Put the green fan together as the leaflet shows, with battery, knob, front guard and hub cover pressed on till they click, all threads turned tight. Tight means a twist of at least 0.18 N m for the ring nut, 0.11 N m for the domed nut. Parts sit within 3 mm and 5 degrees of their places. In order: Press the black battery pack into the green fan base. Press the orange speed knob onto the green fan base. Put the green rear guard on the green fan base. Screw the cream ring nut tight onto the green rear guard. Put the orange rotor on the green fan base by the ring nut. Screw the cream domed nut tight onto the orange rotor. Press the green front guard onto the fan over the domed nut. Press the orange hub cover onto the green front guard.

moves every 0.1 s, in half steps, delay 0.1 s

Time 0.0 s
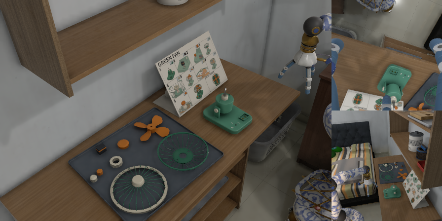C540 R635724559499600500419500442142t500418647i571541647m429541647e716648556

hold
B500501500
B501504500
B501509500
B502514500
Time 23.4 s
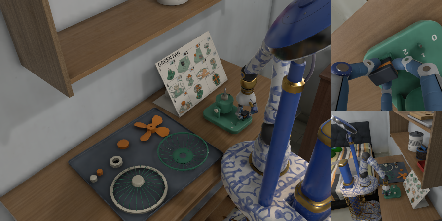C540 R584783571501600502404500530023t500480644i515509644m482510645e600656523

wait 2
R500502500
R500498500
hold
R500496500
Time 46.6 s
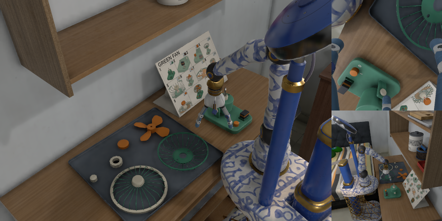C540 R541760540502600500419502559142t500418647i571541647m429541647e588648495

R443504462500504502500
R443506462
R443510464500502500500e488510545
R443512464500502500500e482512552
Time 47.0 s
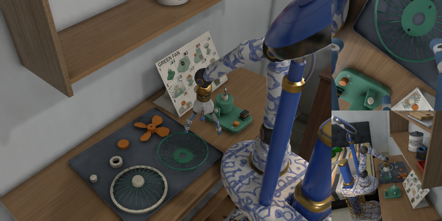C540 R529761531501600500421501561142t500418647i571541647m429541647e586649500

R445514464500502502500
R445518464500502502500
R449522468500502502500
R452526472500502502500
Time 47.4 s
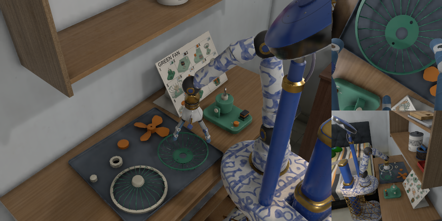C540 R516765524501600500422501562142t500418647i571541647m429541647e580652511

R460528475
R468528478
R479528486
R485526491
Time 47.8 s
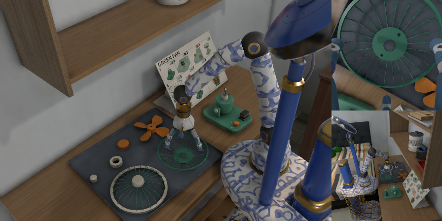C540 R508771519500600500422500563142t500418647i571541647m429541647e571656517

R494522494
R498518498
R500514500
R500510500
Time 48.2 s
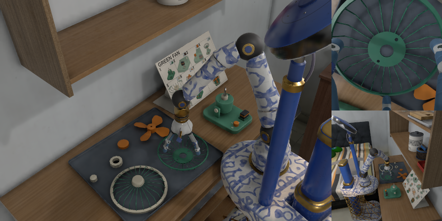C540 R507776518500600500422500563142t500418647i571541647m429541647e567659520

R500508500
R500506500
hold
hold
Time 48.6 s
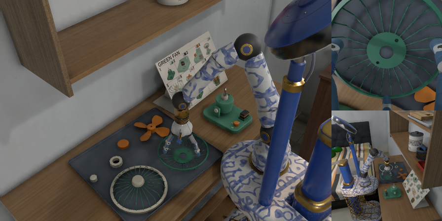C540 R507778518500600500422500563142t500418647i571541647m429541647e566659520

hold
R502514500
R502532498
R502544498
R502548498
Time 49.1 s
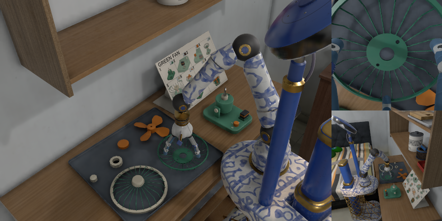C540 R507781518500600500422500563142t500418647i571541647m429541647e564661521

R500538500
R500524500
hold
R500502500
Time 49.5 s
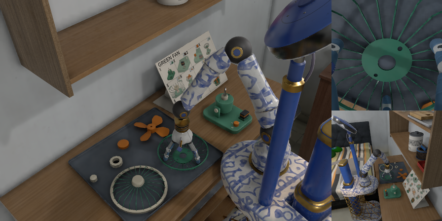C540 R507789517500600500422500563142t500418647i571541647m429541647e559664524

hold
hold
Rt500488494i508504496m492505496
hold
Rt500488493i509505495m492505495
